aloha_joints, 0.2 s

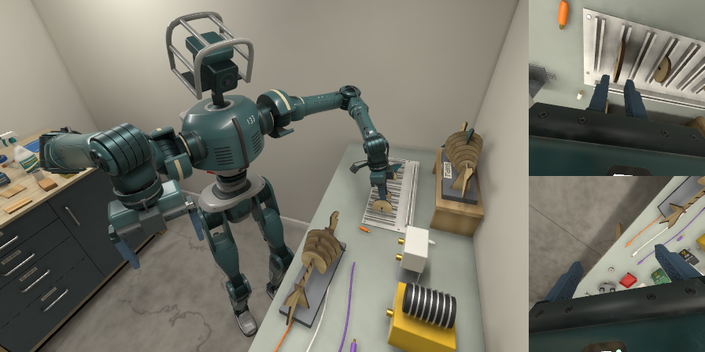R joints 141 46 -125 76 -59 103 -149, 474 -339 433, 0 0 -100, 12 99 0, 110. L joints 78 80 -93 113 68 -71 67, 422 412 106, 23 13 -97, -49 87 0, 24. Torso joints 475. Base. Camera 879 -341 811, -71 40 -58, 55 82 -12
[1.361, 1.401, -1.616, 1.972, 1.192, -1.241, 1.162, 0.22, 2.469, 0.795, -2.178, 1.330, -1.022, 1.803, -2.607, 1.00, 0.475, 0.000, 0.000, 0.000]

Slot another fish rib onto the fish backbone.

[1.337, 1.393, -1.626, 1.962, 1.172, -1.212, 1.172, 0.22, 2.469, 0.795, -2.178, 1.330, -1.022, 1.803, -2.607, 1.00, 0.475, 0.000, 0.000, 0.000]
